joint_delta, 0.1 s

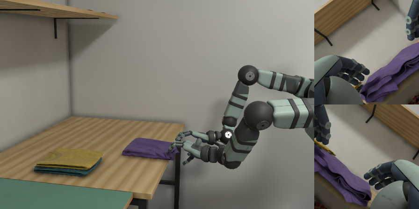R joints 108 -5 4 97 -29 72 -20, 626 -67 17, 70 29 -65, 67 3 74, 67, tips 12 -1 104, 18 79 105, 3 79 105, -11 80 102. L joints 94 19 31 92 -49 55 -71, 633 52 19, 69 -32 -65, -67 6 -74, 67, tips 12 1 104, 18 -79 105, 3 -79 105, -11 -80 102. Torso joints 594. Base. Camera 481 1357 497, 18 -96 -20, -98 -19 2

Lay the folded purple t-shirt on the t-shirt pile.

R462477474453481547509499t500500500i500500500m500499500r500500500 L461465476426421507479500t500499500i500500500m500500500r500501500 B500500500
